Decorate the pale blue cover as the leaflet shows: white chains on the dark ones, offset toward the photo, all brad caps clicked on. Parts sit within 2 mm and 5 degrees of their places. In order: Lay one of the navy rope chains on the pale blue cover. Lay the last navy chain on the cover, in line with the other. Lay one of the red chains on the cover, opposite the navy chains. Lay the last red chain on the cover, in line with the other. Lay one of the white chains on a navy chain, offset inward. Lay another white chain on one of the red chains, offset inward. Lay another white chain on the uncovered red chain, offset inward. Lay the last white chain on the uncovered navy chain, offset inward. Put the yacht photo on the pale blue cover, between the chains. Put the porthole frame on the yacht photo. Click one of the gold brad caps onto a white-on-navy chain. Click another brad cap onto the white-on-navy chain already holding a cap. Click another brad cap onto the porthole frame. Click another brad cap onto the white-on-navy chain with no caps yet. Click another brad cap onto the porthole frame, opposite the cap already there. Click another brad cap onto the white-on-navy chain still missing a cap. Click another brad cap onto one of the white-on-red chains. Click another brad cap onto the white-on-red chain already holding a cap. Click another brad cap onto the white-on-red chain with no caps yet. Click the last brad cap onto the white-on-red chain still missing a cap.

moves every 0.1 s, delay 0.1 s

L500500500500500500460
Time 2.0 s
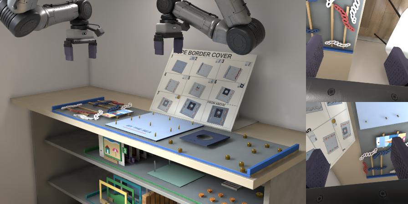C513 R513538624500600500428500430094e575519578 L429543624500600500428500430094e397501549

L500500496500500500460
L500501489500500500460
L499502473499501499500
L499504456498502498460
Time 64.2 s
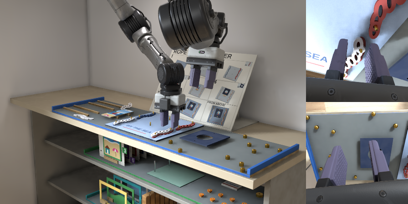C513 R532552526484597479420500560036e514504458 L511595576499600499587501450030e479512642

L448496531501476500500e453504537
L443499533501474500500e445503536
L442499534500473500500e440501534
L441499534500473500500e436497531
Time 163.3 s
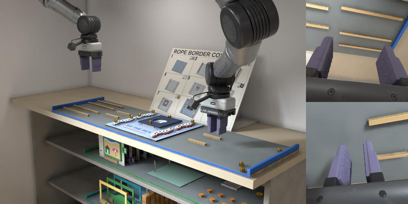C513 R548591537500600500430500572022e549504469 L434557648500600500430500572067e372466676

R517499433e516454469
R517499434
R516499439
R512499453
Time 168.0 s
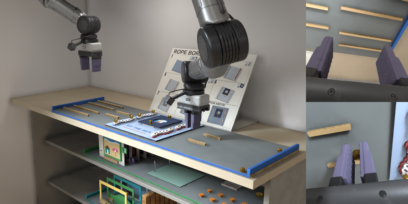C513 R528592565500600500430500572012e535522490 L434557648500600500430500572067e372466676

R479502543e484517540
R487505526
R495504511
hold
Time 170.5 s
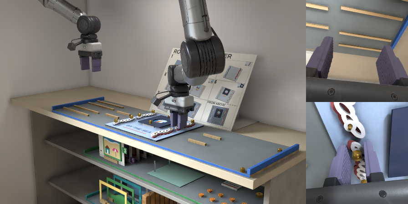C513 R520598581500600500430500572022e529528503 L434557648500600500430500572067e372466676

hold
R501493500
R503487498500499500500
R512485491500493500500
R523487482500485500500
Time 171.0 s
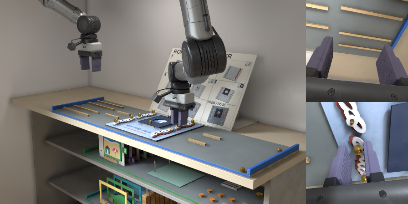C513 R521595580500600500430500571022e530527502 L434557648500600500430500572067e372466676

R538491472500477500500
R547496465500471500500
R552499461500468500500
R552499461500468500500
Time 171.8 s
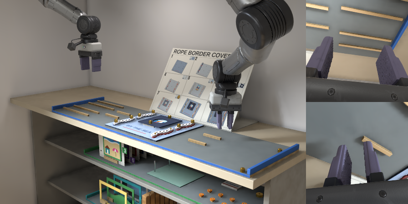C513 R558591552500600500400500497022e562506482 L434557648500600500430500572067e372466676

R552499460500468500500
R552498461500468500500
R551498462500468500500
R547498465500470500500
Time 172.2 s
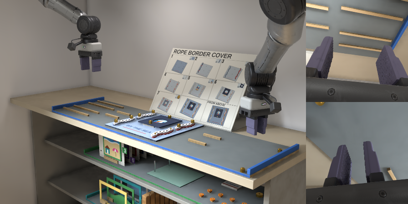C513 R582590534500600500414500449022e575487475 L434557648500600500430500572067e372466676

R535499473500477500500
R521500484500486500500
R509500493500494500500
hold
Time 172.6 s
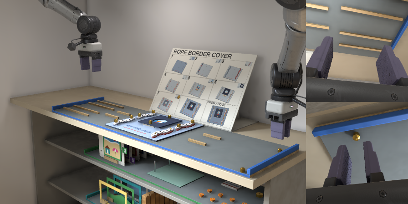C513 R592590526500600500428500431022e577482474 L434557648500600500430500572067e372466676

hold
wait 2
R499505501
R497511502
R496517503
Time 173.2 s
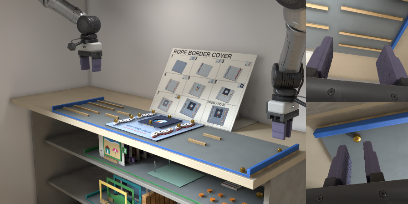C513 R592590526500600500428500431022e577482474 L434557648500600500430500572067e372466676

R497519503
R498518502
R499516501
R500512500
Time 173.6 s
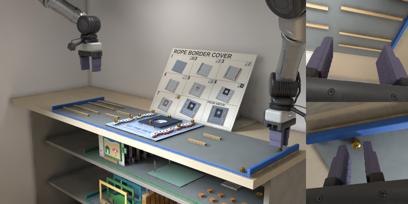C513 R591598527500600500428500431022e576488477 L434557648500600500430500572067e372466676

R500507500
R500503500
hold
hold
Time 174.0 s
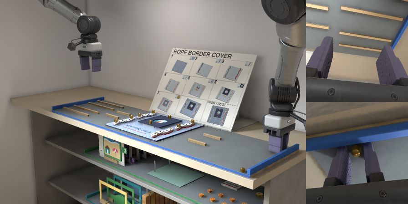C513 R591601527500600500428500431022e575491479 L434557648500600500430500572067e372466676

R500500500500500500478
hold
hold
hold
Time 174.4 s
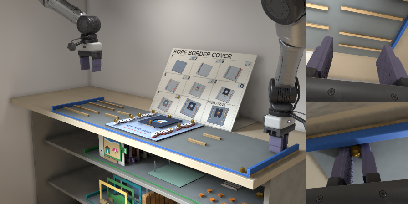C513 R591601527500600500428500431013e575491479 L434557648500600500430500572067e372466676

hold
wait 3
R500495500
R500488500
R498479501
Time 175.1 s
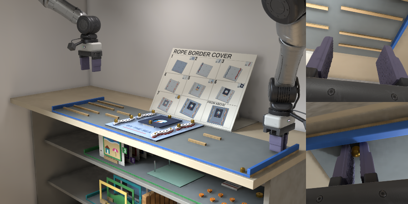C513 R591599527500600500428500431012e575489478 L434557648500600500430500572067e372466676

R492476505
R477482513
R462492522e498505502
R451498529
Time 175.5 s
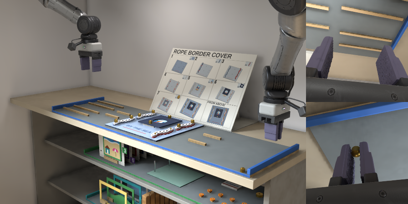C513 R585592530500600500428500431012e576486475 L434557648500600500430500572067e372466676

R448499532
R445500532
R445501532
R446501532
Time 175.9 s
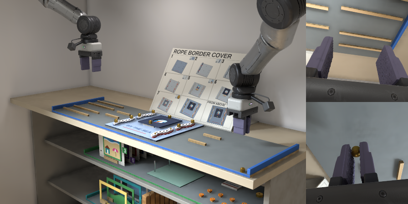C513 R564592543500600500428500431012e573493479 L434557648500600500430500572067e372466676

R446500532
R445500531
R445500531
R446501532500499500500
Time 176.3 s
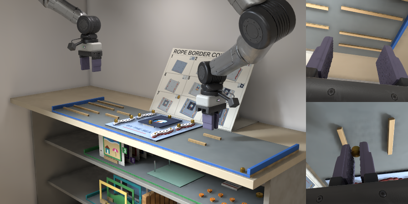C513 R542592556500600500428500431012e564506486 L434557648500600500430500572067e372466676

R446500532
R447500531
R451501528
R464503521
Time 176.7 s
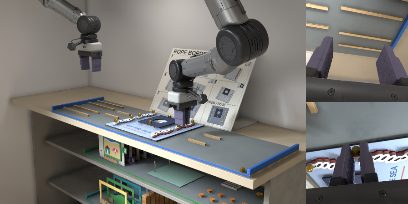C513 R520592570500600500428500430012e553518497 L434557648500600500430500572067e372466676

R479504512
R492503504
R498502501
hold
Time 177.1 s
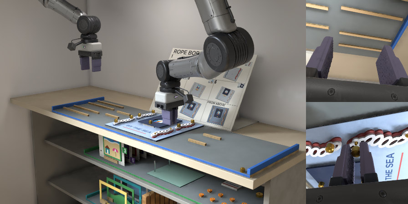C513 R512593574500600500428500430012e546523504 L434557648500600500430500572067e372466676

hold
R500503500
R500506500
R500508500
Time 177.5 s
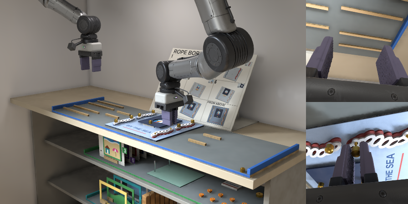C513 R512594574500600500428500430012e546523504 L434557648500600500430500572067e372466676

R500507500
R500507500
R500507500
R500506500
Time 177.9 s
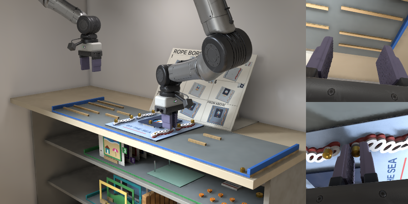C513 R512597574500600500428500430012e545524505 L434557648500600500430500572067e372466676

R500505500
hold
hold
R500502499
R500501499500500500510
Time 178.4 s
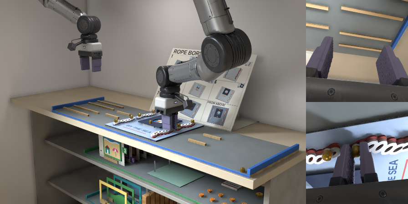C513 R512598575500600500428500430012e545524505 L434558648500600500430500572067e372466676

R500500499
hold
hold
R500500500
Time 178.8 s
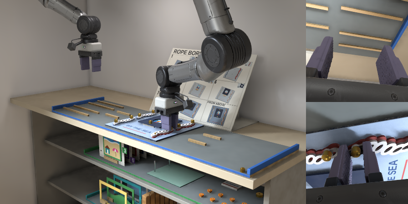C513 R512598574500600500428500430022e545524505 L434557648500600500430500572067e372466676

hold
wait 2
R500493500
R502487497
R508485485
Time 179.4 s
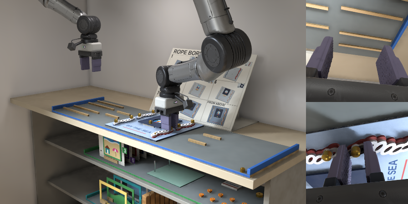C513 R512597574500600500428500430022e545524505 L434557648500600500430500572067e372466676

R516487470
R524492454
R529496444
R531499440e527464455
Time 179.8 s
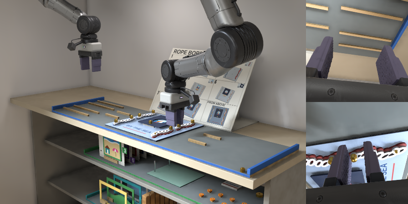C513 R517592564500600500428500430022e551518494 L434557648500600500430500572067e372466676

R531499440
R532499440
R531499439
R531498440
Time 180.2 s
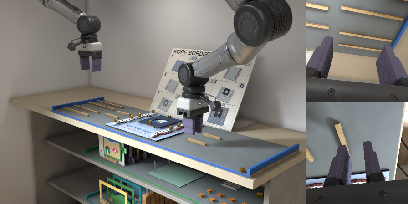C513 R532591535500600500428500430022e562498472 L434557648500600500430500572067e372466676

R531498440
R532499440
R531499440
R531499441
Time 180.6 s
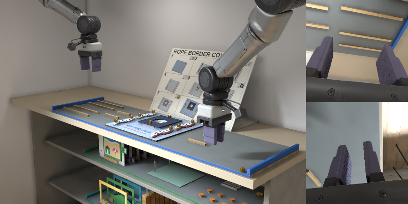C513 R542590514500600500428500430022e567484464 L434557648500600500430500572067e372466676

R528498444
R522499458
R513499474
R505500490
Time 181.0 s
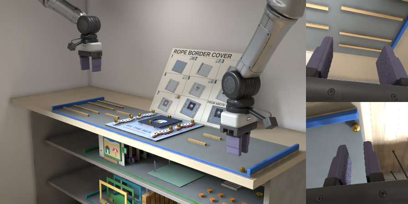C513 R554590491500600500428500430022e570471458 L434557648500600500430500572067e372466676

hold
hold
R500500500
R500501500
R500505501
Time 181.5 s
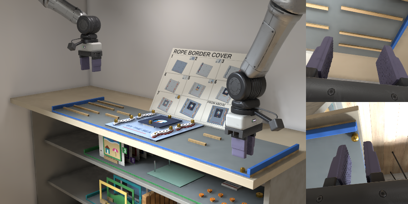C513 R555590489500600500428500430022e570470458 L434557648500600500430500572067e372466676

R499511503
R498516504
R499519504
R500518503
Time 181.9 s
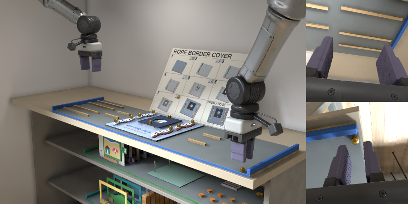C513 R555594490500600500428500430022e569473458 L434557648500600500430500572067e372466676

R500516502
R500511500
R500507500
R500503500
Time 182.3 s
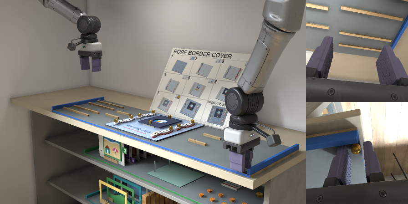C513 R555601490500600500428500430022e567479460 L434557648500600500430500572067e372466676

hold
hold
R500500500500501500478
hold
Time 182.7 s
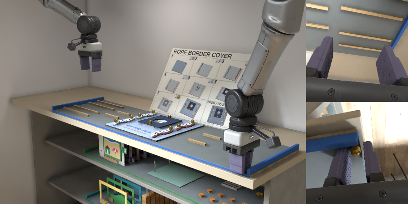C513 R555601490500600500428500430022e567480460 L434557648500600500430500572067e372466676

hold
hold
hold
hold
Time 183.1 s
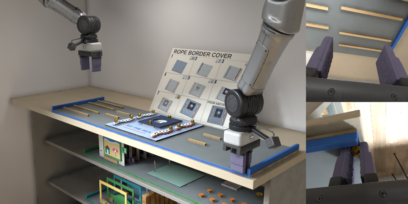C513 R555601490500600500428500431012e567480460 L434557648500600500430500572067e372466676

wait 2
R500494500
R500486501
R497478504
R491476511
R477484527
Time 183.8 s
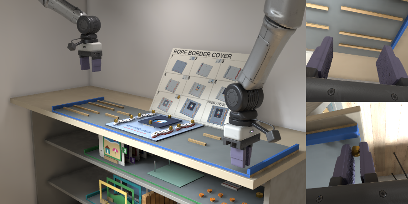C513 R554595492500600500428500431012e569474459 L434557648500600500430500572067e372466676

R466494541
R458500551500500501500
R457500553
R457500554
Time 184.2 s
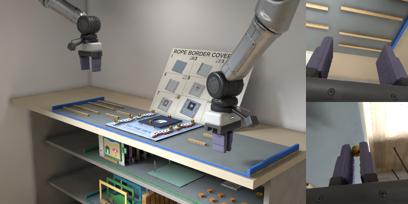C513 R542592506500600500428500431012e566482461 L434557648500600500430500572067e372466676

R456500554e481543523
R456500553
R456500553
R457501553
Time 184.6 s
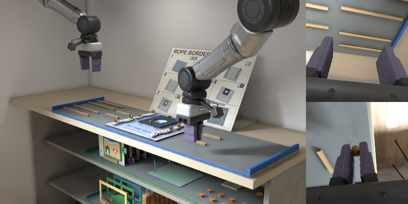C513 R525592528500600500428500431012e558499470 L434557648500600500430500572067e372466676

R457501553
R458500552
R459500549
R469502537
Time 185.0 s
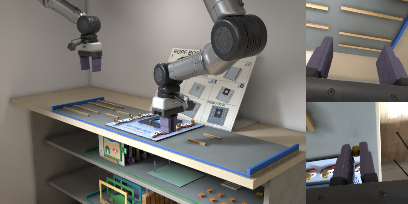C513 R507592550500600500428500431012e545516484 L434557648500600500430500572067e372466676

R481504523
R493503509
R498501503
hold
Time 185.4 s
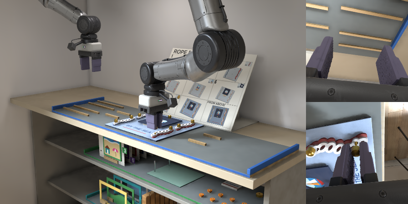C513 R498593561500600500428500431012e538523494 L434557648500600500430500572067e372466676

hold
R500503500
R501507500
R500508500
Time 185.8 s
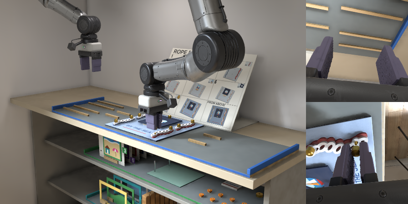C513 R498594561500600500428500431012e538523494 L434557648500600500430500572067e372466676

R500507500
R500506500
R500507499
R500506500
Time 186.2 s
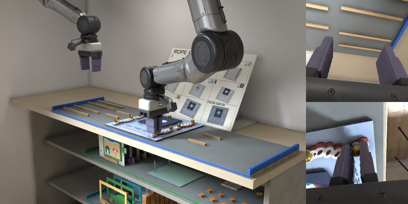C513 R498597561500600500428500431012e537523494 L434557648500600500430500572067e372466676

R500505500
hold
hold
R500502499
R500500499500499500510
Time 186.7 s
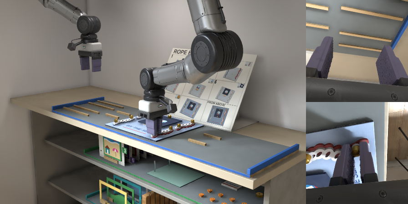C513 R498598561500600500428500431012e537523495 L434557648500600500430500572067e372466676

hold
hold
hold
hold
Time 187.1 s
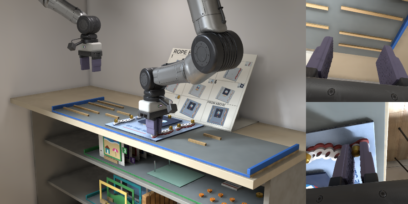C513 R498598561500600500429500430017e537523495 L434557648500600500430500572067e372466676

hold
hold
hold
R500494500500501500500
R502487499500502500540
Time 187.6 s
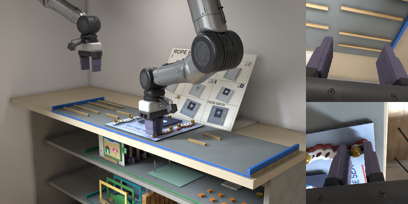C513 R498598561500600500428500430022e537523495 L434557648500600500430500572067e372466676

R511478494500507500540
R521471487500513500540
R533467479500521500540e520480470
R541466474499527500540
